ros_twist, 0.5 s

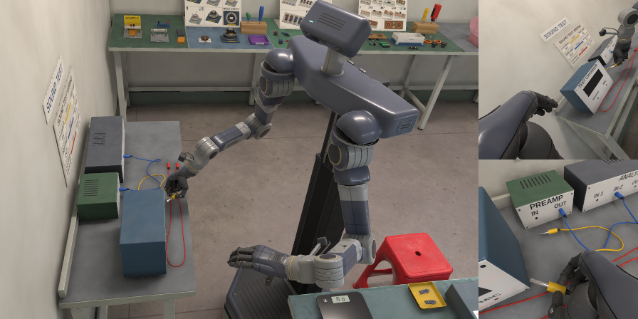R 463 -201 68, 30 51 -81, 50 -80 -32, 0, tips 18 37 106, 18 59 107, 6 45 63, -10 43 56, -22 42 51. L 421 311 256, 27 -34 -90, -56 71 -44, 96, tips 15 12 123, 21 -106 124, 4 -106 125, -13 -107 122, -28 -104 102. Base. Camera 839 897 1198, -39 -68 -62, -89 44 9

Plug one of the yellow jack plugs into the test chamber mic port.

right_twist: {linear: {x: -0.048, y: 0.100, z: 0.009}, angular: {x: 0.26, y: 0.16, z: -0.65}}
right_gripper: {position: 0.000}
right_thumb: {thumb_x: -0.002, thumb_y: -0.008, thumb_z: 0.005}
right_index: {index_x: -0.002, index_y: 0.006, index_z: 0.006}
right_middle: {middle_x: 0.000, middle_y: 0.000, middle_z: 0.000}
right_ring: {ring_x: 0.000, ring_y: -0.001, ring_z: -0.002}
right_little: {little_x: 0.000, little_y: 0.000, little_z: 0.000}
left_twist: {linear: {x: 0.000, y: 0.000, z: 0.000}, angular: {x: 0.00, y: 0.00, z: 0.00}}
left_gripper: {position: 0.096}
left_thumb: {thumb_x: 0.000, thumb_y: 0.000, thumb_z: 0.000}
left_index: {index_x: 0.000, index_y: 0.000, index_z: 0.000}
left_middle: {middle_x: 0.000, middle_y: 0.000, middle_z: 0.000}
left_ring: {ring_x: 0.000, ring_y: 0.000, ring_z: 0.000}
left_little: {little_x: 0.000, little_y: 0.000, little_z: 0.000}
cmd_vel: {linear: {x: 0.000, y: 0.000}, angular: {z: 0.000}}
